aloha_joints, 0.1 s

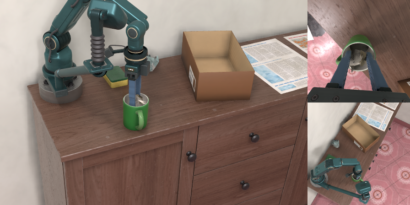R joints 52 28 89 0 63 -10, 159 -269 97, 0 0 -100, 67 74 0, 36. Camera -336 -1375 912, 37 74 -56, 90 -43 4
[0.906, 0.485, 1.553, -0.002, 1.102, -0.169, 0.45]

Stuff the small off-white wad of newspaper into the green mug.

[0.906, 0.514, 1.600, -0.002, 1.025, -0.168, 0.38]
